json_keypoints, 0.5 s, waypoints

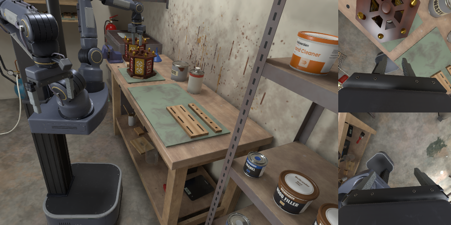R 104 -455 1187, 0 0 -100, -53 -85 0, 110. L 314 444 1166, 3 2 -100, 89 -45 2, 41. Base. Camera 387 -1089 1546, 11 85 -51, 99 -7 10
{"right": {"points": [103.5, -454.7, 1306.6, 138.1, -399.7, 1186.6, 69.6, -510.2, 1186.6]}, "left": {"points": [311.0, 441.3, 1286.2, 342.0, 430.0, 1166.8, 287.0, 457.5, 1165.8]}, "base": [0.0, 0.0, 0.000]}

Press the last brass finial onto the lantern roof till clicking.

{"right": {"points": [103.9, -454.6, 1306.4, 138.5, -399.4, 1186.4, 70.0, -509.9, 1186.3]}, "left": {"points": [298.1, 429.1, 1290.3, 359.0, 401.6, 1171.3, 242.8, 459.8, 1169.3]}, "base": [0.0, 0.0, 0.001]}
